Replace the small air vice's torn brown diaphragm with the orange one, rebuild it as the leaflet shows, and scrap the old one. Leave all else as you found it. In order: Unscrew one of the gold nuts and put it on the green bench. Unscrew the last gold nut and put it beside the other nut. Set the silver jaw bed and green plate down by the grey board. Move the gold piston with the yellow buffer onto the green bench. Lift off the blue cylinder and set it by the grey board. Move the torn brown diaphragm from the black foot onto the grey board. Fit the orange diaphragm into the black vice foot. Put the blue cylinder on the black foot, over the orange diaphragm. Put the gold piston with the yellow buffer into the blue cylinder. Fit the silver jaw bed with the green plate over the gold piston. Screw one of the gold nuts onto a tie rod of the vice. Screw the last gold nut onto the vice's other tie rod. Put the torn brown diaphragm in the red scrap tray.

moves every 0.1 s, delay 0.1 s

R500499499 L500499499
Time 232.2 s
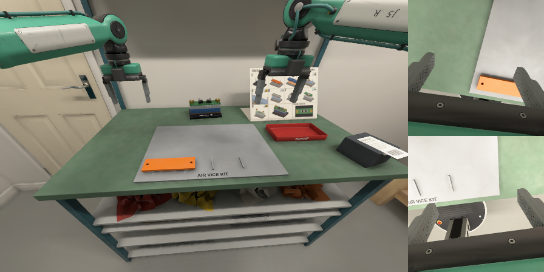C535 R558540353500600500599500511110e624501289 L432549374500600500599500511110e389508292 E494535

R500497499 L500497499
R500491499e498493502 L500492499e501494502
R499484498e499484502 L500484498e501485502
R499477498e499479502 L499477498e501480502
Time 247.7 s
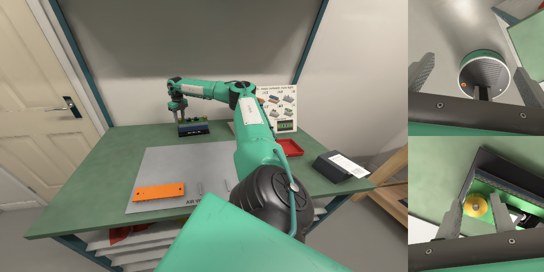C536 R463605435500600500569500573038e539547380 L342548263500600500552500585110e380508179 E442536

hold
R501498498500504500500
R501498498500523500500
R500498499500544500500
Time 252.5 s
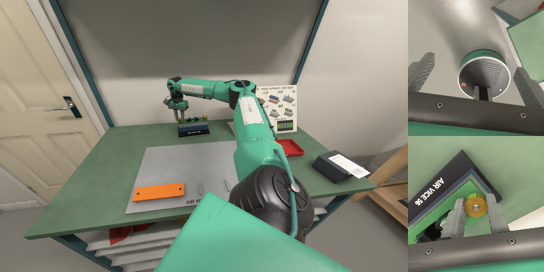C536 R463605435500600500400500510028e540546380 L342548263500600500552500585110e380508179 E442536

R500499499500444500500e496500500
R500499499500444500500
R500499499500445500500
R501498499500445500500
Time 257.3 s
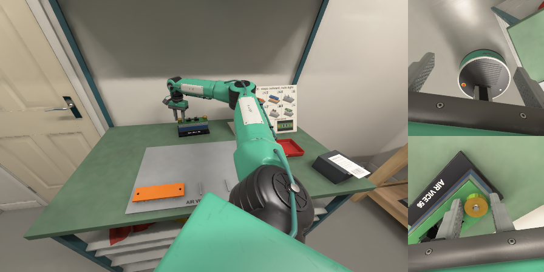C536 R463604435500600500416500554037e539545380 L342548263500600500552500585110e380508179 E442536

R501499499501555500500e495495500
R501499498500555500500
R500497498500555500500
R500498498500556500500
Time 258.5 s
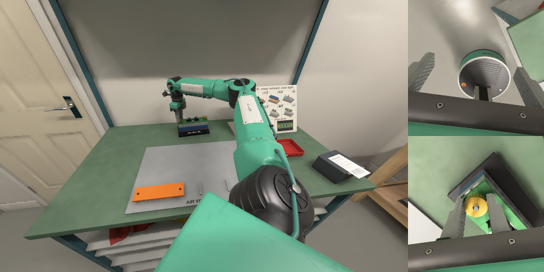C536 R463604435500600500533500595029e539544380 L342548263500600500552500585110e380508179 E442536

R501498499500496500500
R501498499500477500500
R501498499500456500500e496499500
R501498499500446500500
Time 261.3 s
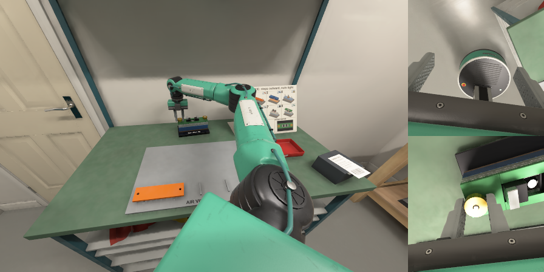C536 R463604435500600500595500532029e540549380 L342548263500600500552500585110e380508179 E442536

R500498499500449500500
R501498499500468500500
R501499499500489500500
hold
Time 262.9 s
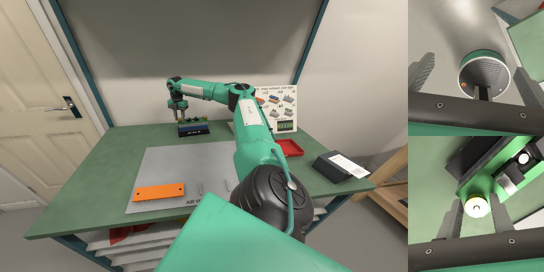C536 R463604435500600500584499446037e539548380 L342548263500600500552500585110e380508179 E442536

R501498498501555500500
R501499498501555500500e496496500
R500499499501556500500
R500497499501555501500
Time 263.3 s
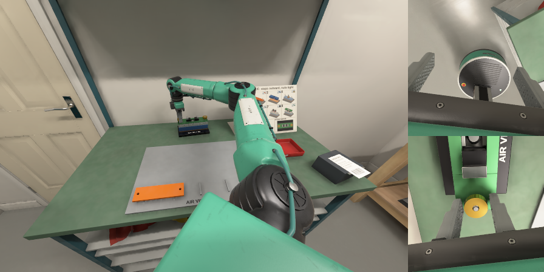C536 R463604435500600500516500401037e539547380 L342548263500600500552500585110e380508179 E442536

R501498499500555500500
R501499498500555500500
R500499498501555500500
R500499499501555500500e495495500
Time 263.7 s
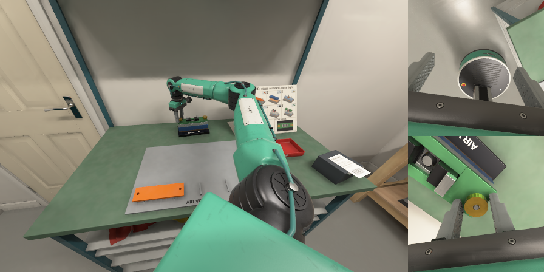C536 R463604435500600500437500422037e539547380 L342548263500600500552500585110e380508179 E442536

R500498499501555500500
R500497498500555500500
R501498498500555500500
R501499499501555500500
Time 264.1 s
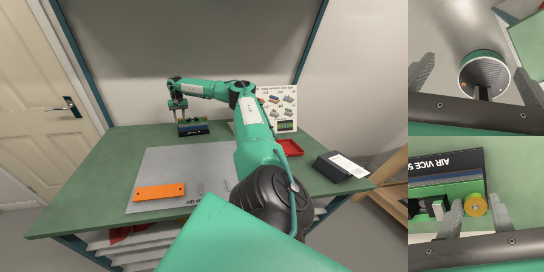C536 R463604435500600500401500484037e539546380 L342548263500600500552500585110e380508179 E442536

R501499499501556500500
R500498498500555500500e494496500
R500498498500555500500
R500498499500555500500
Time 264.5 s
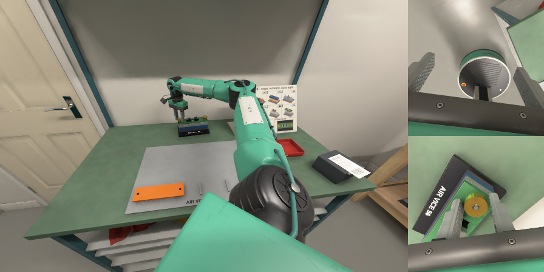C536 R463604435500600500429500570037e539545380 L342548263500600500552500585110e380508179 E442536

R501499499500555500500
R501499498500555500500e495496500
R501498498501556500500
R500497498501551499500
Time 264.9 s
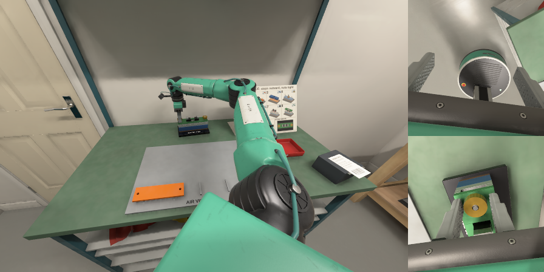C536 R463604435500600500505500600037e539544379 L342548263500600500552500585110e380508179 E442536

R500498499500531500500
R500499499500511500500
R501499499500502500500
R501498498500500500463
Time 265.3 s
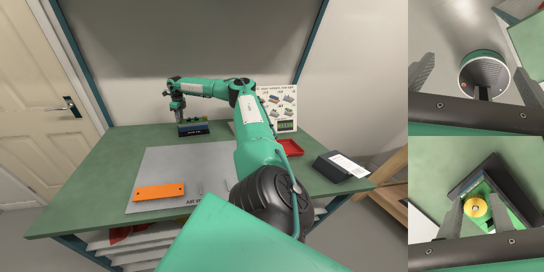C536 R463604435500600500533500595037e539544379 L342548263500600500552500585110e380508179 E442536

hold
hold
hold
R501498499500496500500
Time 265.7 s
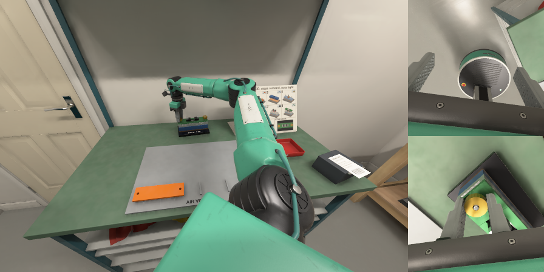C536 R463604435500600500533500595029e539544379 L342548263500600500552500585110e380508179 E442536

R501498499500477500500
R500498499500456500500
R500498499500446500500e496500500
R500498499500445500500
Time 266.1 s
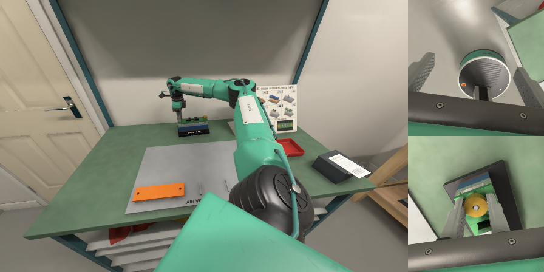C536 R463604435500600500478500598029e539544380 L342548263500600500552500585110e380508179 E442536

R501498499500445500500
R501498499499444500500
R501498499499444500500
R500498499500445500500e496500500
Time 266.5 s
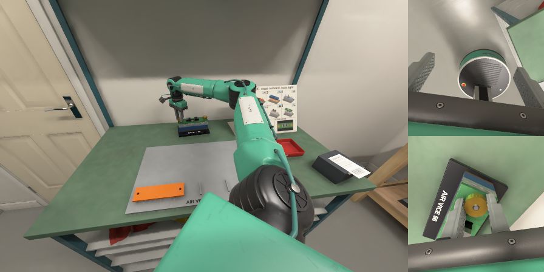C536 R463604435500600500413500549029e539546380 L342548263500600500552500585110e380508179 E442536

R500498499500445500500
R500498499500445500500
R501498499500445500500
R501498499500444500500e497499500
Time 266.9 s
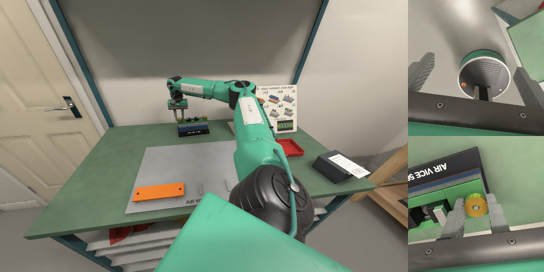C536 R463604435500600500405500469029e539546380 L342548263500600500552500585110e380508179 E442536

R501498499500444500500
R500498499500445500500
R500498499499445500500
R500498499499444500500
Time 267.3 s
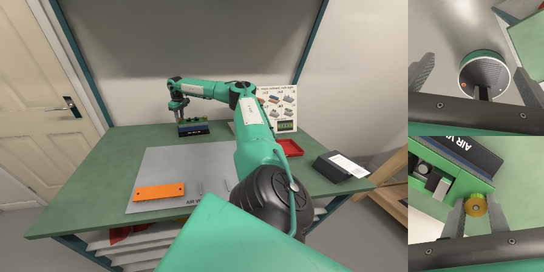C536 R463604435500600500460500408029e539547380 L342548263500600500552500585110e380508179 E442536

R500498499500444500500
R500498499500444500500e496499500
R500498499500445500500
R500498499499445500500
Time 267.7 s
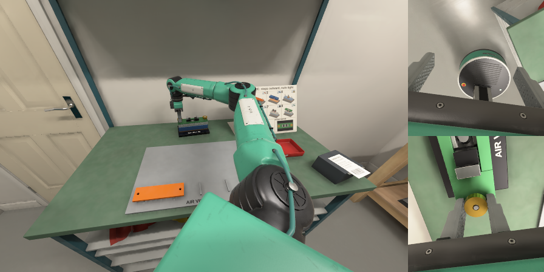C536 R463604435500600500541500409029e539548380 L342548263500600500552500585110e380508179 E442536

R500498499499445500500
R500498499499444500500
R500498499500444500500e496499500
R501498499500445500500
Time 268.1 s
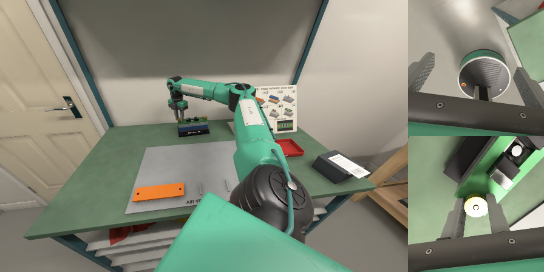C536 R463604435500600500595500470029e540548380 L342548263500600500552500585110e380508179 E442536

R501498499500445500500
R500498499500444500500
R500498499500444500500e494499501
R500498499500449500500
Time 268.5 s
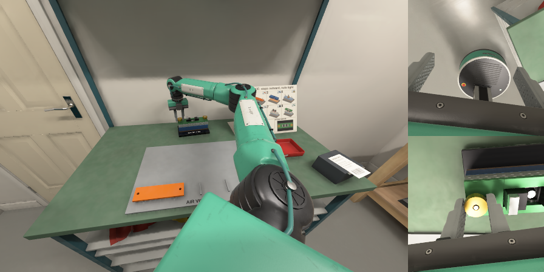C536 R463604435500600500591500542029e540549380 L342548263500600500552500585110e380508179 E442536

R500498499500469500500
R500498499500489500500
hold
hold
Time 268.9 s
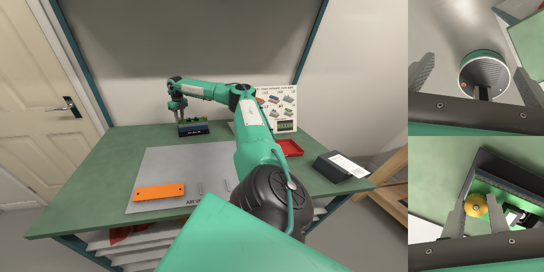C536 R463604435500600500568500573029e540549380 L342548263500600500552500585110e380508179 E442536

R501498499500500500510
R501498499500500500508
R500498498500504500500
R500498498500523500500
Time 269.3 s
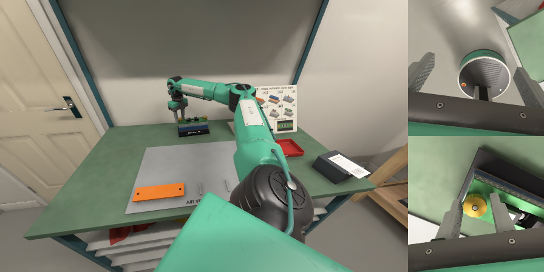C536 R463604435500600500569500573037e540549380 L342548263500600500552500585110e380508179 E442536

R500498498500544500500
R500499498500553500500
R500499498500554500500e495496500
R501499499500554500500
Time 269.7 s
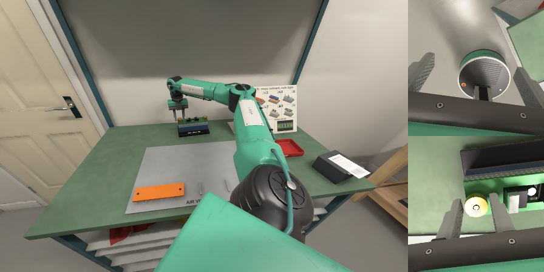C536 R463604435500600500600500507037e539548380 L342548263500600500552500585110e380508179 E442536

R501498499501555500500
R501499498501555500500
R500498498500554500500
R500498499500554500500e495498500
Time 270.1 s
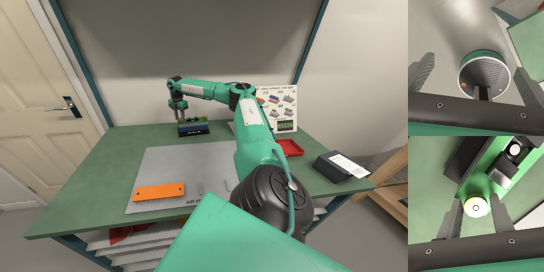C536 R463604435500600500573500432037e539548380 L342548263500600500552500585110e380508179 E442536

R500498499500554500500
R500498498501554500500
R501499498501554500500e495497501
R501499498500555500500
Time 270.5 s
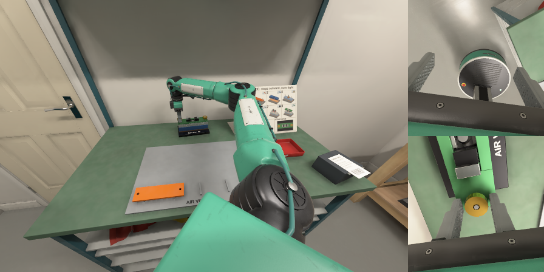C536 R463604435500600500499500400037e539547380 L342548263500600500552500585110e380508179 E442536

R500498499501554500500
R500499499501555500500
R500498498500554500500e495497500
R501498498500554500500
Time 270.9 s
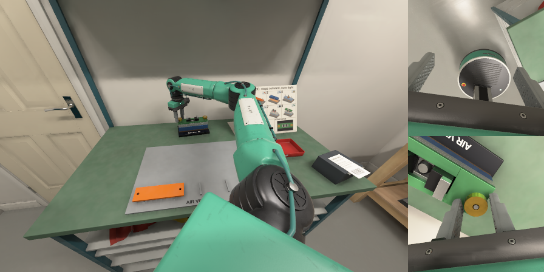C536 R463604435500600500433500426037e539547380 L342548263500600500552500585110e380508179 E442536

R501498499501554500500
R501499499501555500500
R500499498500555500500e495497500
R500498498500554500500
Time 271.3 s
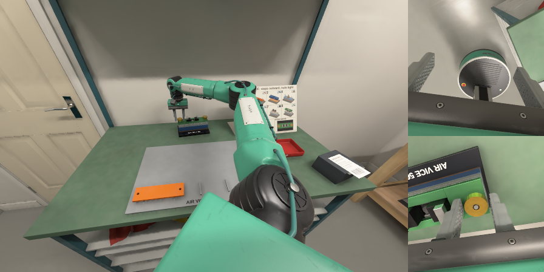C536 R463604435500600500400500509037e539546380 L342548263500600500552500585110e380508179 E442536

R500497499501554500500
R501499499500555500500
R501499498500555500500e495497500
R501499498500554499500
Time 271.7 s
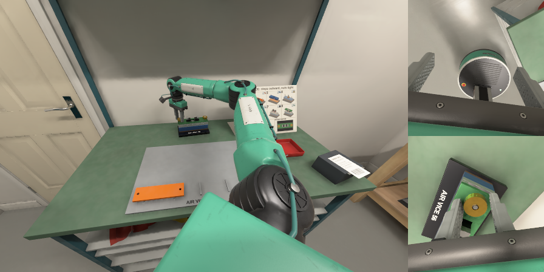C536 R463604435500600500439500579037e539545380 L342548263500600500552500585110e380508179 E442536

R500497498501550500500
R500498499500531500500
R501499499500511500500
hold
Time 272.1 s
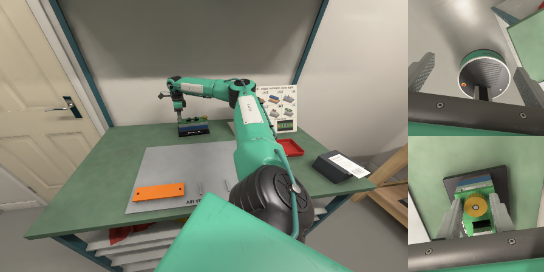C536 R463604435500600500483500598037e539544380 L342548263500600500552500585110e380508179 E442536

R500498498500500500463
hold
R500498499
hold
R500498499500496500500
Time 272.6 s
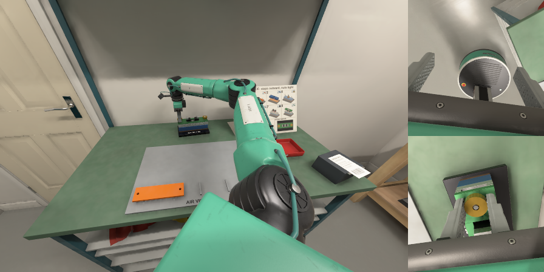C536 R463604435500600500483500599029e539544380 L342548263500600500552500585110e380508179 E442536

R500498499500477500500
R500498499500456500500e496500500
R500498499500447500500
R500498499500446500500
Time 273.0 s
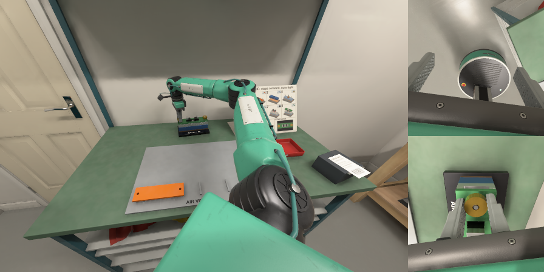C536 R463604435500600500443500582029e539545380 L342548263500600500552500585110e380508179 E442536

R500498499500445500500
R500498499499446500500e496501500
R500498499499446500500
R500498499500446500500
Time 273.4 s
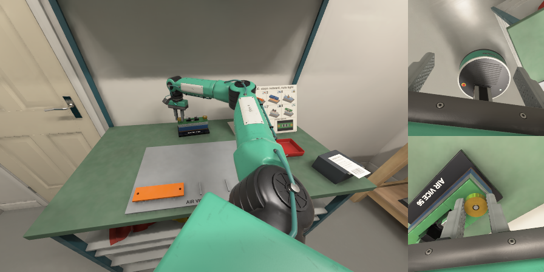C536 R463604435500600500401500514029e539546380 L342548263500600500552500585110e380508179 E442536

R500498499500446500500
R501498499500446500500e495499501
R501498499500445500500
R500498499500446500500
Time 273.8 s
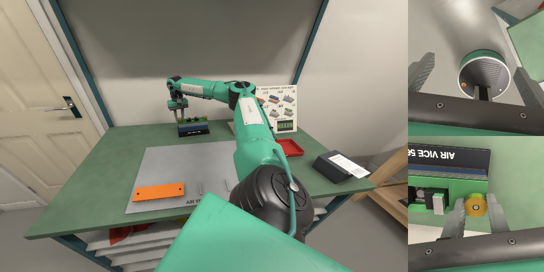C536 R463604435500600500416500446029e539546380 L342548263500600500552500585110e380508179 E442536

R500498499499446500500
R500498499499446500500
R501498499500446500500e497499500
R501498499499446501500
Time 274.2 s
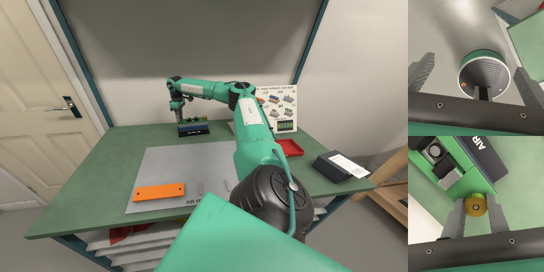C536 R463604435500600500493500400029e539547380 L342548263500600500552500585110e380508179 E442536

R501498499499446500500
R501498499500446500500
R500498499500446500500
R500498499500446500500e494499501
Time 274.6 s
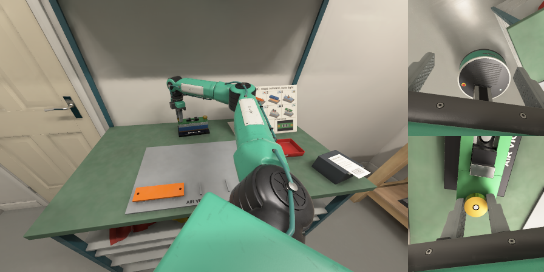C536 R463604435500600500568500427029e540548380 L342548263500600500552500585110e380508179 E442536

R501498499500446500500
R501498499500446500500
R501498499499445499500
R500498499499446499500
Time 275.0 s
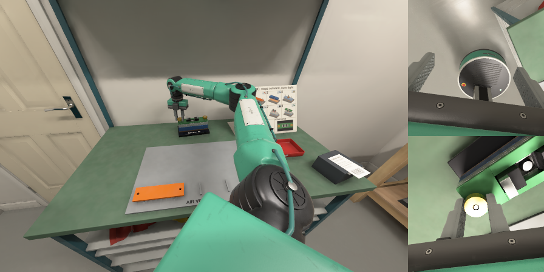C536 R463604435500600500599501490029e540548380 L342548263500600500552500585110e380508179 E442536

R500498499500446500500e496500500
R500498499500450500500
R501496499500469500500
R500495499500489500500
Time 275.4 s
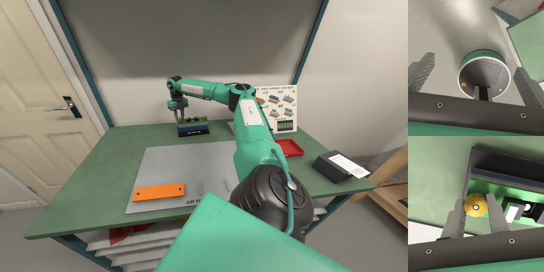C536 R463603435500600500573500568029e539549380 L342548263500600500552500585110e380508179 E442536

hold
R500497498
hold
hold
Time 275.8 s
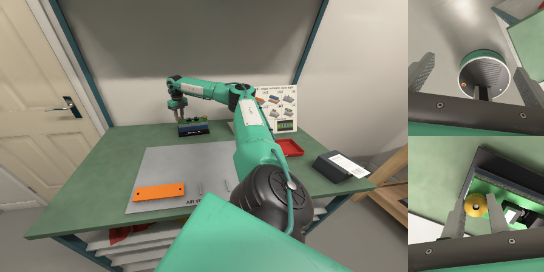C536 R463603435500600500570500571029e539549380 L342548263500600500552500585110e380508179 E442536

hold
hold
hold
R500497498
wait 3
R500488499501505500500
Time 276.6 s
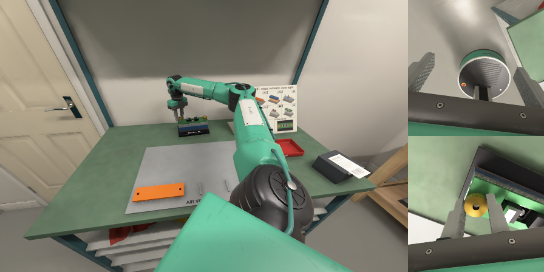C536 R463602435500600500570500571029e539549380 L342548263500600500552500585110e380508179 E442536

R499477498501510500500
R492471494500515500500
R483473489500518500500
R471482482500518500500e477488499
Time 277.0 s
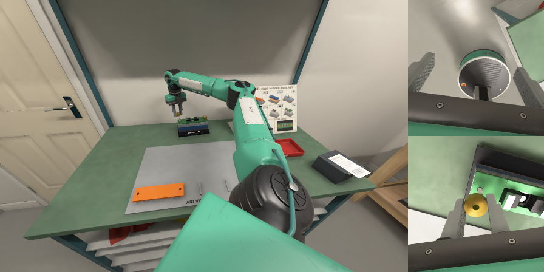C536 R461593434500600500582500558029e538546380 L342548263500600500552500585110e380508179 E442536

R461493477500516500500
R457497475500515500500
R457499475500515500500
R458501476501515501500
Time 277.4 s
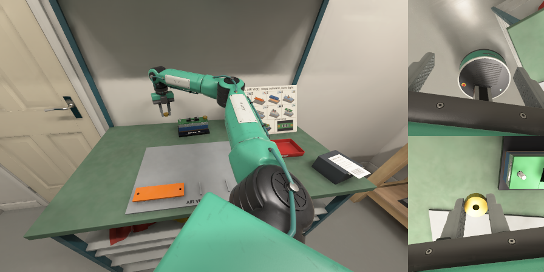C536 R442591423501600500594500533029e524542379 L342549263500600500552500585110e380508179 E442536

R460506477501516501500
R466515479500518500500
R474525484500520500500e474507497
R485532490500519501500e484509499
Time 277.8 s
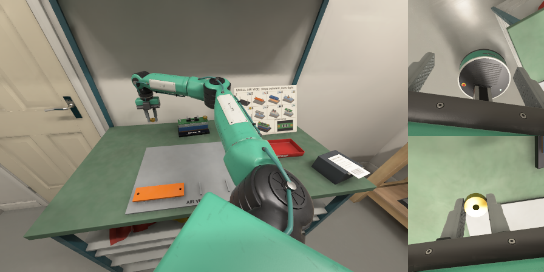C536 R428596416501600500599499511029e515543378 L342548263500600500552500585110e380508179 E442536

R494534495500517501500
R499535497500516501500
R500535498500515500500
R500530499501512500500
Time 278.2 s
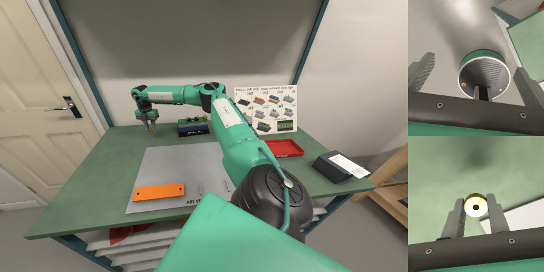C536 R424614414500600499598500481029e511549379 L342548263500600500552500585110e380508179 E442536

R500523499501509500500
R501512498500506500500
hold
R501498499
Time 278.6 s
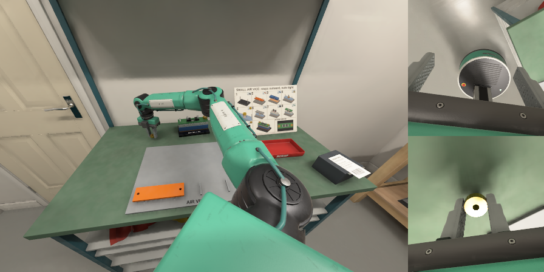C536 R424620414500600500596500472029e510552379 L342548263500600500552500585110e380508179 E442536

hold
hold
hold
R501505498
R501512498
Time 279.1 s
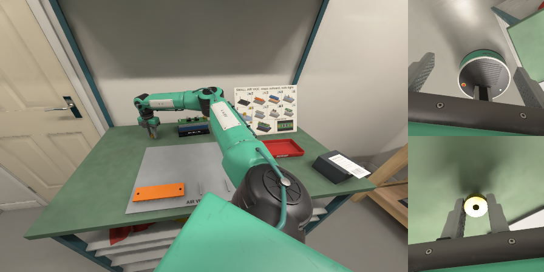C536 R424621414500600500596500472029e510552379 L342548263500600500552500585110e380508179 E442536

R501512499
R500508499501500500511
R500503499
hold
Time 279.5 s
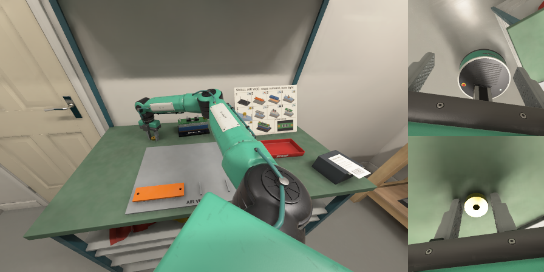C536 R424626414500600500596500472040e510554379 L342548263500600500552500585110e380508179 E442536

R501499499
R501497498500501500500
R501486499500507500500
R500473499500513500500
R500462498500519501500e499483498
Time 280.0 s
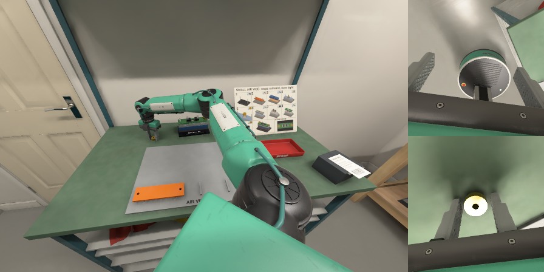C536 R425622414500600500594500466040e510552379 L342548263500600500552500585110e380508179 E442536

R501457498500523500500
R502454500500525500500
R505455501500527500500
R517460505501529500500
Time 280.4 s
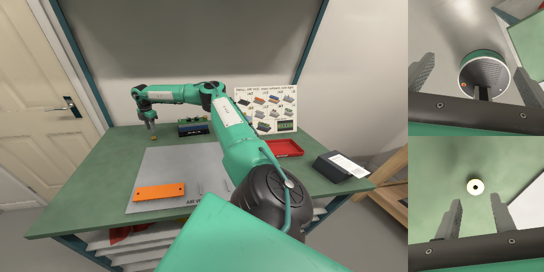C536 R425604414500600500576500435040e512543378 L342548263500600500552500585110e380508179 E442536

R529466509501531500500
R541478514500530500500
R547489517500527500500e532497503
R550496519500525500500
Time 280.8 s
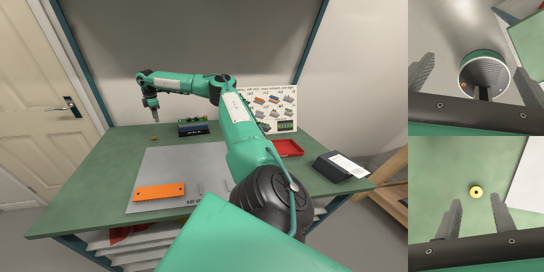C536 R439592419500600501540501408040e526540379 L342548263500600500552500585110e380508179 E442536

R551498518500524500500
R552499517500524499500
R551499518500524500500
R551499518500524500500
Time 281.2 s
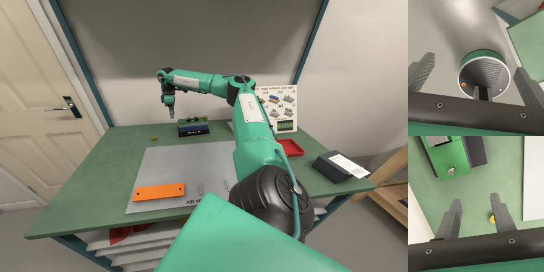C536 R461592428500600500504500400040e543543379 L342548263500600500552500585110e380508179 E442536

R551498518500524499500
R551498517500524500500
R550499517500524500503
R550498517500524499500e523505494
